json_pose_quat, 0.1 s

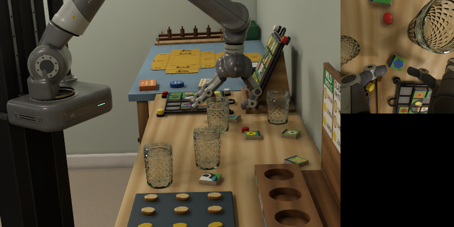R 494 342 42, -4 -3 -100, -81 -58 5, 48, tips 0 -37 158, 30 124 157, 0 34 161, -30 124 157. Base. Camera 1367 -1140 563, -58 76 -30, 81 59 -6
{"arm": {"position": [0.494, 0.342, 0.042], "rotation": [0.023, 0.889, -0.457, -0.010], "gripper": 0.048, "thumb": [0.000, -0.037, 0.158], "index": [0.030, 0.124, 0.157], "middle": [0.000, 0.034, 0.161], "ring": [-0.030, 0.124, 0.157]}, "base": [0.000, 0.000, 0.000]}

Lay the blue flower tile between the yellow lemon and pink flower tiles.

{"arm": {"position": [0.492, 0.342, 0.030], "rotation": [0.023, 0.888, -0.459, -0.010], "gripper": 0.051, "thumb": [0.000, -0.038, 0.160], "index": [0.030, 0.125, 0.158], "middle": [0.000, 0.036, 0.163]}, "base": [0.000, 0.000, -0.001]}
